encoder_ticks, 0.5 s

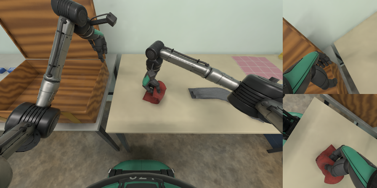R joints 74 24 -73 85 68 -95 -22, 484 -82 856, -11 -59 -80, 14 78 -60, 5, tips 18 38 124, 20 60 126, 3 57 125, -12 49 120, -28 52 109. L joints 53 21 -22 102 21 -103 27, 585 182 1005, 0 1 -100, -100 -6 0, 51, tips 15 -14 124, 21 -79 125, 4 -80 125, -12 -80 121, -27 -82 109. Torso joints 241. Base. Head 0 45. Camera 135 0 1285, 61 0 -79, 0 -100 0
2889,2317,1219,3018,2824,964,1797,5,18,38,124,20,60,126,3,57,125,-12,49,120,-28,52,109,2654,2289,1801,3211,2290,874,2357,51,15,-14,124,21,-79,125,4,-80,125,-12,-80,121,-27,-82,109,241,0,0,2048,2049,2561

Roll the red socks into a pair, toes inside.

2926,2224,1174,2930,2802,896,1794,0,22,81,98,20,31,113,5,45,119,-11,47,119,-28,53,109,2654,2289,1800,3211,2290,874,2358,51,15,-14,124,21,-80,125,4,-81,125,-13,-80,121,-27,-82,109,241,0,0,2048,2049,2560
